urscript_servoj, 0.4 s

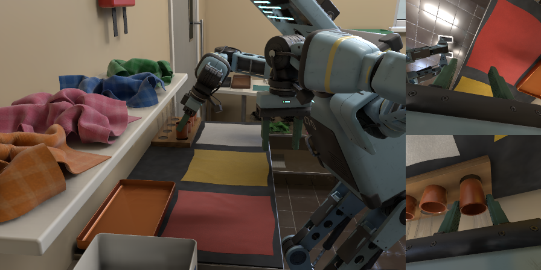R joints 128 51 -97 124 -115 87 -87, 517 -237 70, 48 -15 -87, 31 95 0, 47. L joints -7 114 63 131 120 -95 -34, 345 292 187, 0 1 -100, 100 -9 0, 59. Torso joints 387. Base. Camera 645 1041 498, -15 -93 -34, -99 16 -1
servoj([2.2277, 0.8831, -1.6998, 2.1661, -2.0146, 1.5230, -1.5231]) # right
rq_move(146) # right
servoj([-0.1269, 1.9944, 1.0964, 2.2789, 2.0997, -1.6553, -0.5980]) # left
rq_move(118) # left
set_torso([0.387])
set_base([0.000, 0.000, 0.0000])

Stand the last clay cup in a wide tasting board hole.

servoj([2.2230, 0.8821, -1.7020, 2.1678, -2.0205, 1.5208, -1.5186]) # right
rq_move(164) # right
